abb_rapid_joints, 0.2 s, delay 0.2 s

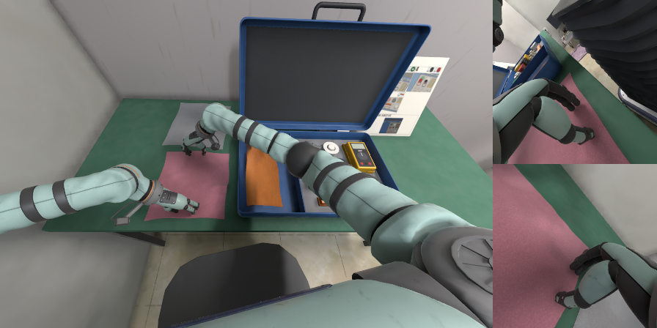R joints 68 11 -48 57 89 -70 -16, 556 85 798, 0 0 -100, 20 98 0, 41, tips 13 13 105, 18 66 105, 4 66 105. L joints 56 67 -72 123 105 -52 -31, 336 132 796, 0 -1 -100, 20 98 -1, 41, tips 13 -13 105, 18 -66 105, 4 -66 105. Torso joints 216. Base. Head -12 49. Camera 150 -14 1324, 52 -13 -85, -20 -98 3
T_ROB_R: MoveAbsJ [67.8,11.0,-47.9,57.2,89.1,-69.9,-15.9], vmax, fine, tool0;
T_ROB_R: g_MoveTo 41.1;
T_ROB_R: Set_thumb [12.8,12.6,104.6];
T_ROB_R: Set_index [17.7,66.2,105.4];
T_ROB_R: Set_middle [3.5,66.2,105.4];
T_ROB_L: MoveAbsJ [56.2,66.8,-72.2,122.9,104.7,-52.0,-30.9], vmax, fine, tool0;
T_ROB_L: g_MoveTo 40.7;
T_ROB_L: Set_thumb [12.7,-12.7,104.8];
T_ROB_L: Set_index [17.6,-65.8,105.3];
T_ROB_L: Set_middle [3.6,-66.2,105.4];
Set_torso [216.1];
Set_base [0.0,0.0,0.0];
Set_head [-11.6,48.8];

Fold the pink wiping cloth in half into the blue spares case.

T_ROB_R: MoveAbsJ [67.6,11.0,-47.9,57.2,88.9,-69.7,-16.1], vmax, fine, tool0;
T_ROB_R: g_MoveTo 40.7;
T_ROB_R: Set_thumb [12.7,12.8,104.5];
T_ROB_R: Set_index [17.7,66.4,105.4];
T_ROB_R: Set_middle [3.5,66.5,105.4];
T_ROB_L: MoveAbsJ [56.1,66.6,-72.3,122.7,104.6,-51.9,-30.9], vmax, fine, tool0;
T_ROB_L: g_MoveTo 40.4;
T_ROB_L: Set_thumb [12.9,-12.7,105.0];
T_ROB_L: Set_index [17.6,-65.2,105.4];
T_ROB_L: Set_middle [3.6,-65.8,105.5];
Set_base [-0.1,-0.1,0.0];
